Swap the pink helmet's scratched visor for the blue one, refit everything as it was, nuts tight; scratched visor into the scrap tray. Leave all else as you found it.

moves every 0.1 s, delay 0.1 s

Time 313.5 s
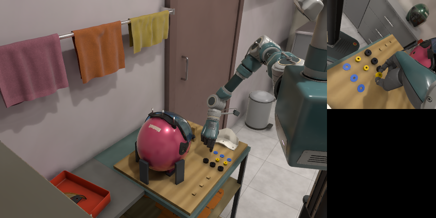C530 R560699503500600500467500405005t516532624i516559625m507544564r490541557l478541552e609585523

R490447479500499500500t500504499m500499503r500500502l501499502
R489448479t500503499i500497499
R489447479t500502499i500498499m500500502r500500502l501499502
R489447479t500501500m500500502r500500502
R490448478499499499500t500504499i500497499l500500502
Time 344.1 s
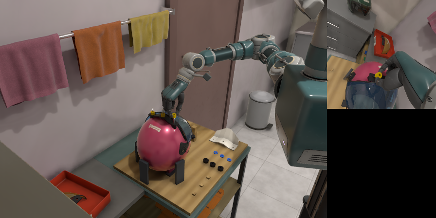C530 R512639479500600500419500441006t515531624i516560626m506544572r490541564l478540558e606582523

Rt500501500
hold
hold
R500504498
R500508498
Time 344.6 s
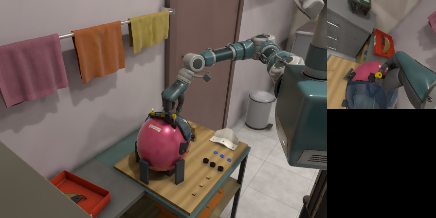C530 R512639479500600500419500441007t515530625i516560626m506544572r490541564l478540558e606582523

R501512498
R501513499
R501511499
R501508499
hold
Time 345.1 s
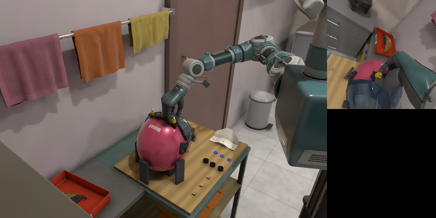C530 R512645479500600500419500441007t515530625i516560626m506544572r490541564l478540558e605583523

R501501498
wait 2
Rt500501500i500499500
Rt500499500i500501500
hold
Rt500498500i500502500
Rt500497500i500503500
Rt500496500i499503500
